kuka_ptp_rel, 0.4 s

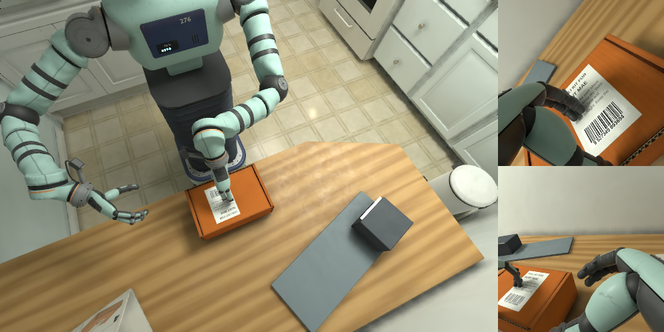R joints 31 68 -17 99 123 -55 43, 524 -255 1023, -8 83 -56, 100 8 -3, 64, tips 12 1 105, 18 77 105, 3 77 105. L joints 69 13 -47 82 67 -117 102, 547 -35 940, -10 0 -100, -100 -2 10, 62, tips 13 -1 105, 18 -77 106, 3 -76 105. Torso joints 251. Base. Camera 792 -49 1662, -36 15 -92, 38 93 0

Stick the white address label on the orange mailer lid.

R: PTP_REL {A1 -0.08, A2 0.08, A3 0.06, A4 0.15, A5 -0.02, A6 0.06, A7 0.05}
L: PTP_REL {A1 4.75, A2 -6.51, A3 -1.03, A4 -10.63, A5 -2.96, A6 4.71, A7 -2.10}
L: GRIP(65.4)
L: SET_middle({middle_x -0.4, middle_y -1.0, middle_z -0.4})
